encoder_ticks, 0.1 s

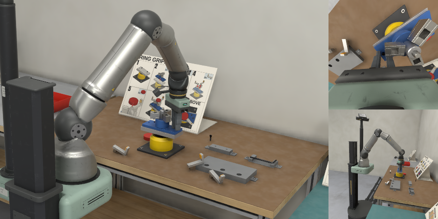R joints 31 35 32 102 -24 49 40, 552 -61 963, 0 0 -100, 47 88 0, 15. Torso joints 551. Base. Camera -1106 -1050 1691, 80 50 -32, 55 -84 4
2399,2446,2413,3214,1777,2609,2508,15,551,0,0,2048

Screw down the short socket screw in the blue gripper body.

2436,2460,2464,3214,1737,2620,2294,15,551,0,0,2048
